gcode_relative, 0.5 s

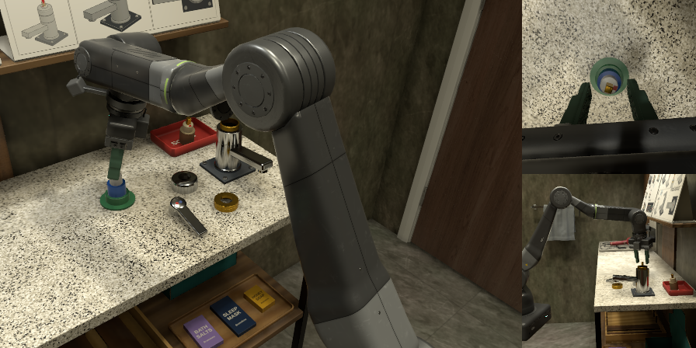R 644 223 903, 7 20 -98, 94 -33 0, 43. Base. Camera -210 382 1471, 72 -40 -56, -44 -90 8

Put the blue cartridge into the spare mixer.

G91 G1 X0.0 Y-0.4 Z-21.8
